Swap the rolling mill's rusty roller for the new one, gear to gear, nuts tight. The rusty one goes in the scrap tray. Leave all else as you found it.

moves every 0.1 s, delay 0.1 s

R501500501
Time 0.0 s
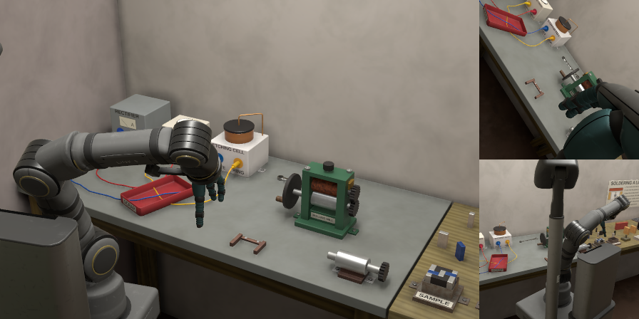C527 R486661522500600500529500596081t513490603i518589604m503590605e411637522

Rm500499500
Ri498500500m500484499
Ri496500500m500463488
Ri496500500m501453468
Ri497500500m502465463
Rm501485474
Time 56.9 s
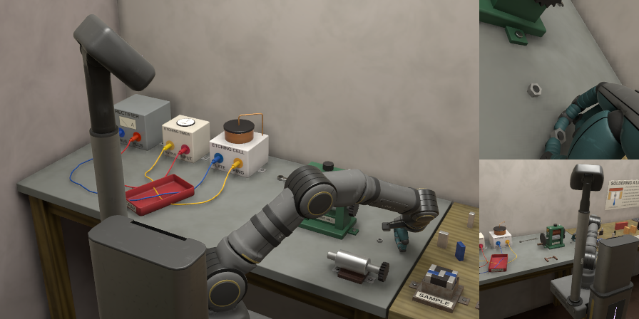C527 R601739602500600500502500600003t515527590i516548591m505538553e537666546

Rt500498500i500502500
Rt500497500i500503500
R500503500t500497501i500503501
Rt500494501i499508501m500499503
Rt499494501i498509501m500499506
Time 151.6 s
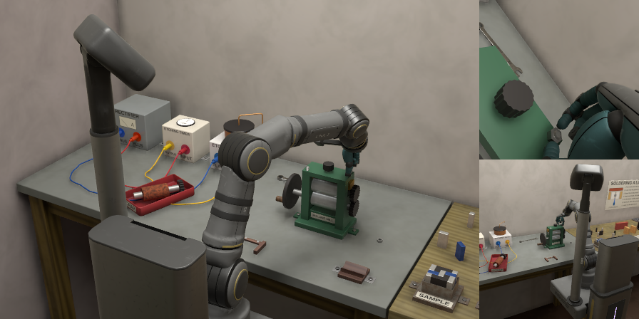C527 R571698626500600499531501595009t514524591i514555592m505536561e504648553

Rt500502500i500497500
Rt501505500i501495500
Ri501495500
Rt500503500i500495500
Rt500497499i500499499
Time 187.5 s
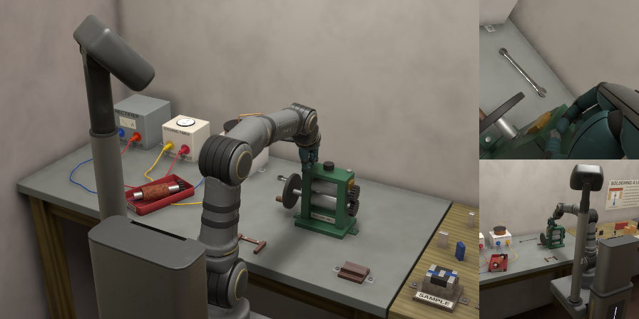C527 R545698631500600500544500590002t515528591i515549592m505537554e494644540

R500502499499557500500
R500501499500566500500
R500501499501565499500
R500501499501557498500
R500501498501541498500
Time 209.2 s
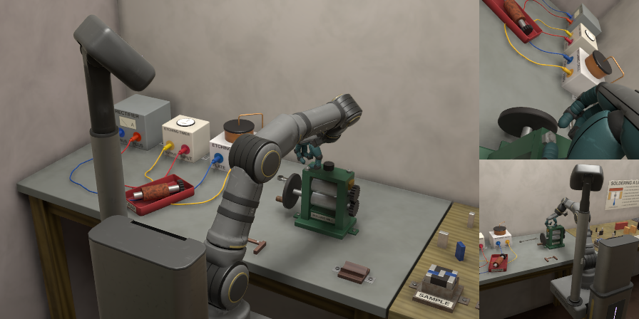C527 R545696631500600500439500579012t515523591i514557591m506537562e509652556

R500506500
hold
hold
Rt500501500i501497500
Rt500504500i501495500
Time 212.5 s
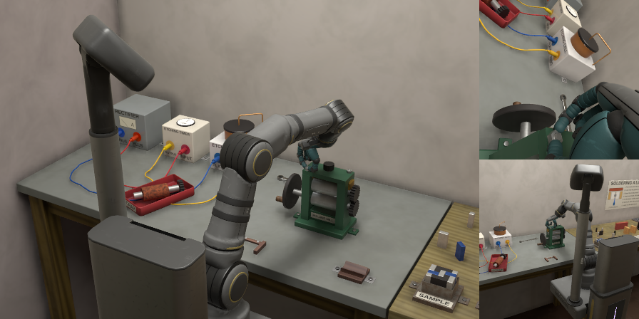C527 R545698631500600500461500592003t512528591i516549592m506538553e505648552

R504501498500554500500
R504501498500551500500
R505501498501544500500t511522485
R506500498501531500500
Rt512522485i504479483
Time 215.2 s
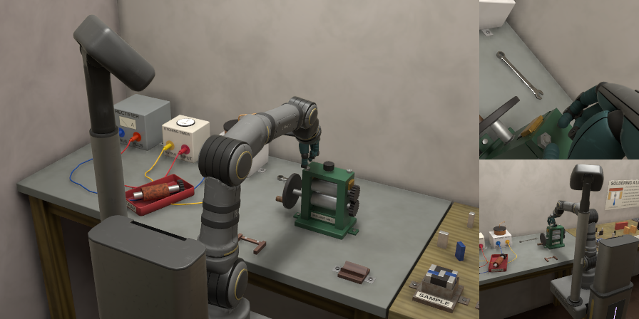C527 R545694631500600500544500590012t514522590i515556592m505536562e494644540

hold
hold
R501493500
R500485499
R498473496
R494464490
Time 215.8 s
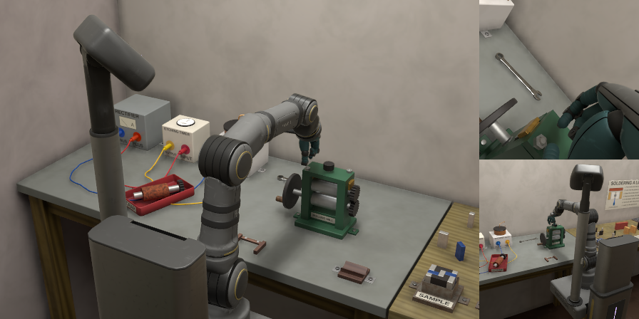C527 R545692631500600500544500590012t514522590i515556592m505536562e494644540

R487459478
R480459466
R474470456
R473483454e483503452
R476494460
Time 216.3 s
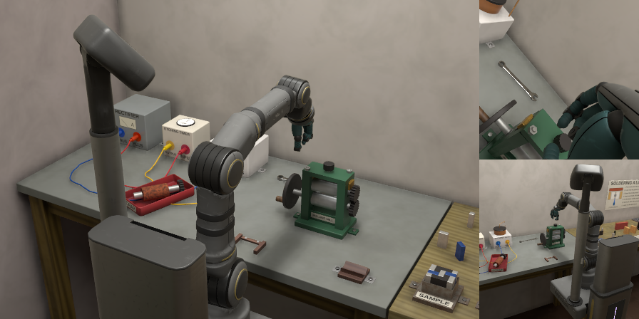C527 R538677619500600500544500590012t514522590i515556592m505536562e490643531

R482500469
R490502482
hold
R500501498
hold
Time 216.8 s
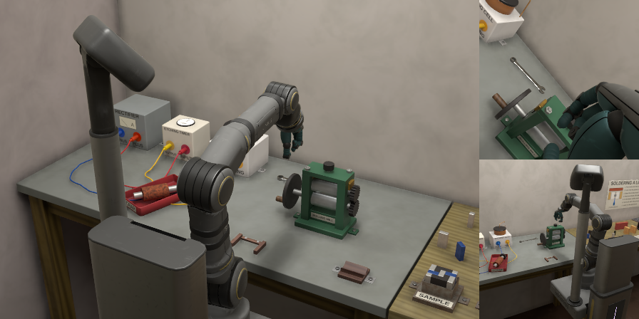C527 R532677609500600500544500590012t514522590i515556592m505536562e485645518

hold
hold
hold
hold
hold
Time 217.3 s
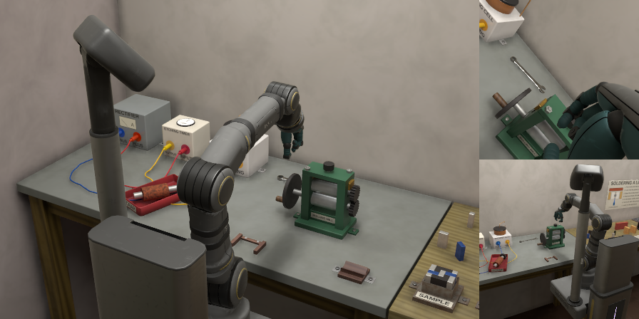C527 R532677609500600500544500590012t514522590i515556592m505536562e485645518

hold
hold
hold
hold
hold
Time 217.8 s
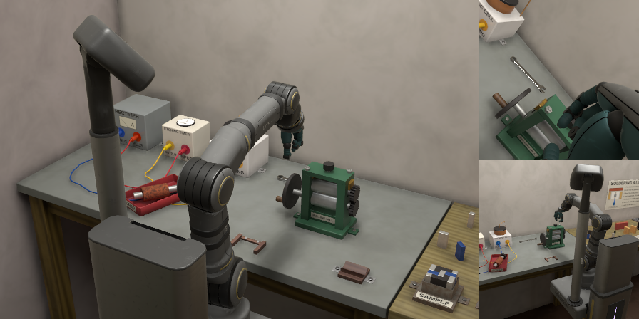C527 R532677609500600500544500590012t514522590i515556592m505536562e485645518

done
